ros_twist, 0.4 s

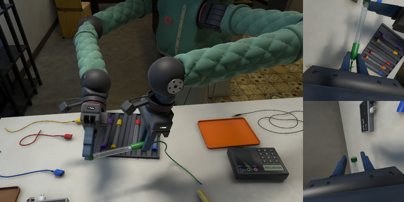R 1003 424 990, 63 61 -48, -23 -44 -87, 42. L 873 505 993, 23 -12 -97, -47 -88 0, 18. Camera 1158 804 1457, -57 -55 -61, -70 71 1

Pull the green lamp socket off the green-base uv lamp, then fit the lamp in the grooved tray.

right_twist: {linear: {x: 0.000, y: 0.002, z: 0.000}, angular: {x: 0.00, y: 0.00, z: 0.00}}
right_gripper: {position: 0.007}
left_twist: {linear: {x: 0.000, y: 0.001, z: 0.000}, angular: {x: 0.00, y: 0.00, z: 0.00}}
left_gripper: {position: 0.000}
